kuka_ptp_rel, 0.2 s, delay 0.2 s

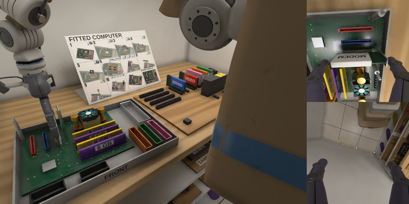R joints 153 3 -146 69 -85 72 35, 404 -243 379, 0 0 -100, 0 100 0, 126, tips 0 -74 146, 0 74 147. L joints 21 131 -129 97 14 32 -36, -130 657 81, 3 0 -100, 33 94 1, 126, tips 0 70 146, 0 -72 147. Torso joints 479. Base. Camera -286 175 378, 71 52 -49, 60 -80 2

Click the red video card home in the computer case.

L: PTP_REL {A1 -0.48, A2 0.55, A3 0.34, A4 0.16, A5 0.02, A6 0.47, A7 0.02}
L: SET_thumb({thumb_x 0.0, thumb_y -1.0, thumb_z 0.0})
L: SET_index({index_x 0.0, index_y 1.3, index_z 0.7})
